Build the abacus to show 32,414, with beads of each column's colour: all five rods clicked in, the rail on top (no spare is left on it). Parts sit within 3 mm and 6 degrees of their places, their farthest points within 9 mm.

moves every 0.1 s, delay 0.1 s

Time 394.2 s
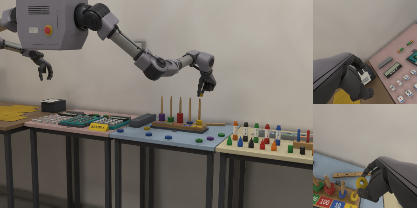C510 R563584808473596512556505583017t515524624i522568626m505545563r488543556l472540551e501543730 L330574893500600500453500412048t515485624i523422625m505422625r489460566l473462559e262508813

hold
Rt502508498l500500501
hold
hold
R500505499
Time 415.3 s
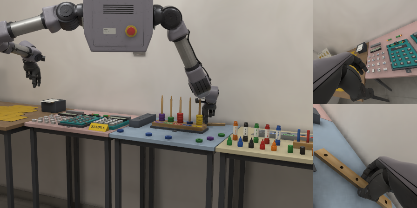C510 R574630842500600505498495600024t515525625i522565626m505563626r489540566l473538559e553562740 L340574810500600500506500400048t515485624i523422625m505422625r489460566l473462559e322509707

Rt502524493i499489497m500491496r500500497l500500497
R499501497t503527491i499487496m500488494
R499494497t503525492m500488495r500500497
R499483498500501500500i499486496m500487495r500500497l500500498
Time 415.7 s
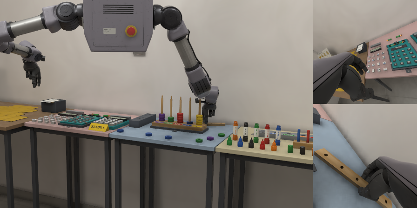C510 R574630842500600505498495600021t515528624i522564625m505563625r489540563l473538557e554562740 L340574810500600500506500400048t515485624i523422625m505422625r489460566l473462559e322509707

R501465501500502500500l500500498
R500452500500504500500t503525491i499487496m500488495r500500497l500500498
R496445497500505500500r500501497l500501498
R490445493500506500500
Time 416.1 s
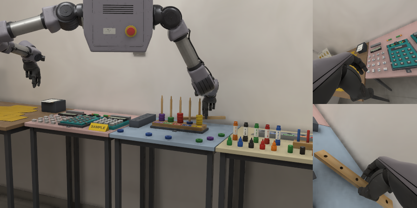C510 R574614841500600505502495600020t515528624i522563625m505562625r489540560l473538554e560560734 L339574810500600500506500400048t515485624i523422625m505422625r489460566l473462559e322508707

R483449489499507500500
R477451485499509500500r500501498l500501498
R471454480500510501500
R468457478500511501500
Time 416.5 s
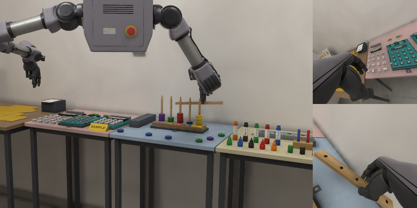C510 R566593836502600504514495599020t515528624i522563625m505563625r488542557l472539552e563559728 L339574810500600500506500400048t515485624i523422625m505422625r489460566l473462559e322508707

R467459477500511501500
R465464476499511500500
R461475474499510500500
R460490474499508501500
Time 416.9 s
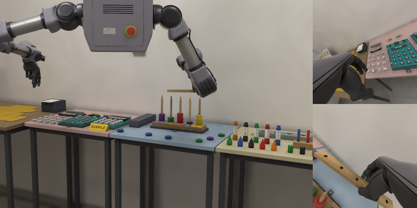C510 R552577826502600505529495595020t515528624i522563625m505563625r488542556l472539551e549566726 L340574810500600500506500400048t515485624i523422625m505422625r489460566l473462559e322508707

R468507479499505501500
R479518486499503500500
R491521494
R497517499
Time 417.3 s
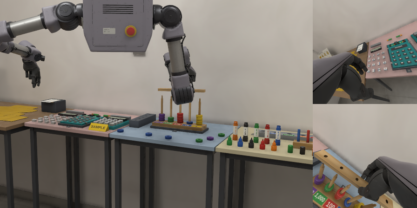C510 R541580818502600504536495593020t515528624i522563625m505563625r488542556l472539551e529572722 L339574810500600500506500400048t515485624i523422625m505422625r489460566l473462559e322508707

R500510500
hold
hold
hold
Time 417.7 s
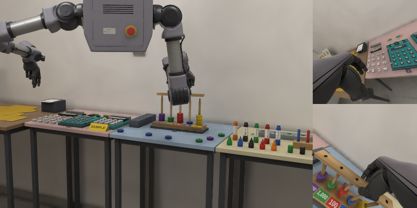C510 R540584818502600504536496593020t515528624i522563625m505563625r488542556l472539551e528572720 L339574810500600500506500400048t515485624i523422625m505422625r489460566l473462559e322508707

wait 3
R502502500501500502500
R504504500501500504500
R504506500501500503500
R501507500
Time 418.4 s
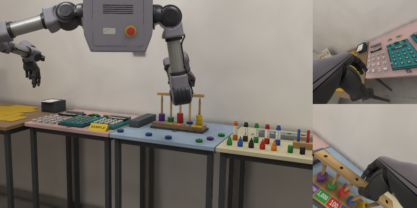C510 R541585818499600505536496593020t515528624i522563625m505563625r488542556l472539551e533571718 L339574810500600500506500400048t515485624i523422625m505422625r489460566l473462559e322508707

R499507500
R499507500
hold
hold
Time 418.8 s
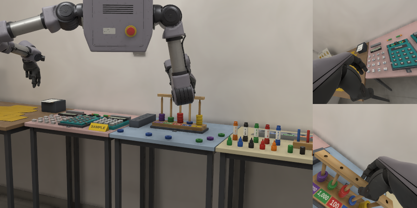C510 R541587818498600506536496593020t515528624i522563625m505563625r488542556l472539551e533571717 L339574810500600500506500400048t515485624i523422625m505422625r489460566l473462559e322508707

hold
R500504500
R500508500
R500510499
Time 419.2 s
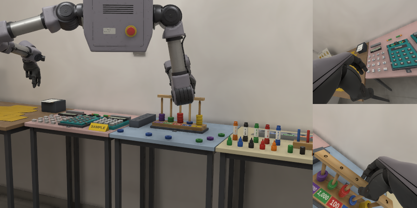C510 R541589818498600505536496593020t515528624i522563625m505563625r488542556l472539551e532571717 L339574810500600500506500400048t515485624i523422625m505422625r489460566l473462559e322508707

R500510499
R500509498
R500507498
hold
hold
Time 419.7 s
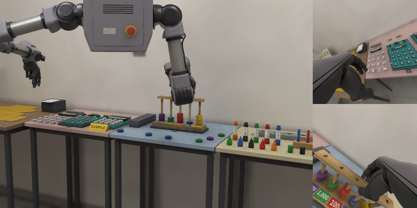C510 R541590818498600506536495593020t515528624i522563625m505562625r488542556l472539551e532571716 L339574810500600500506500400048t515485624i523422625m505422625r489460566l473462559e322508707

R500505498
R500503499
R500501499
R500500499t502519494i499490497m500492497r500501500l500501500
Rt501507499i500497499m500497499
Rt500499500i500501500m500500499r500499500l500499500
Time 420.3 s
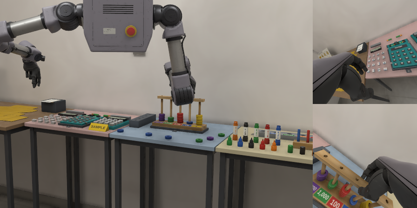C510 R541590818498600506536495593021t515527624i522564625m505563625r488543556l472540551e532571716 L339574810500600500506500400048t515485624i523422625m505422625r489460566l473462559e322508707

Rm500500499r500499500l500499500
R500499500m500501500
R500495500t500499500i500501500
R501489500t500497500i500503500m500503500
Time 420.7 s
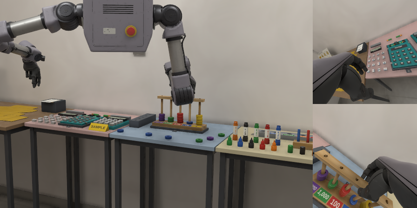C510 R541589818498600505536496593025t515525624i522565626m505564625r488542556l472539551e532571717 L339574810500600500506500400048t515485624i523422625m505422625r489460566l473462559e322508707

R503482499t500494500i501508500m500507500r500499503l500499502
R505477498t500492500i501510500m500511500r500499505l500499505
R511475495i501508500r500499507l500499506
R516476493t500497500r500499506l500499505
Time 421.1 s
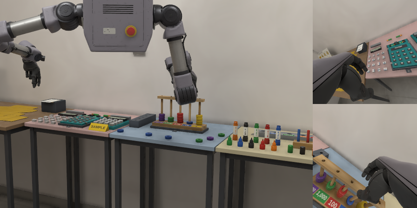C510 R543581817498600506536495593041t515518624i523575626m505574625r489540561l473538556e539570718 L339574810500600500506500400048t515485624i523422625m505422625r489460566l473462559e322508707

R515481494m500502500r500500505l500500503
R510488496l500500502
R504495498
hold
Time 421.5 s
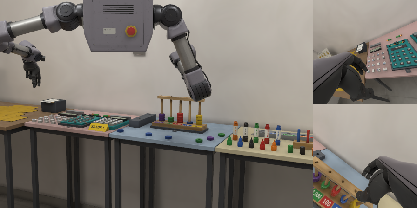C510 R548575815498600505536496593044t515517624i523576626m505576625r489540566l473538559e552565718 L339574810500600500506500400048t515485624i523422625m505422625r489460566l473462559e322508707

hold
hold
hold
hold
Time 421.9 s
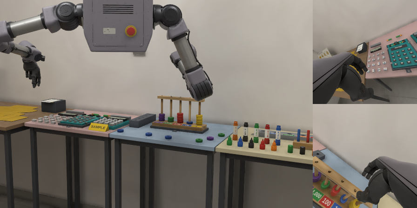C510 R548575815498600505536496593044t515517624i523576626m505576625r489540566l473538559e553565717 L339574810500600500506500400048t515485624i523422625m505422625r489460566l473462559e322508707

hold
hold
hold
hold
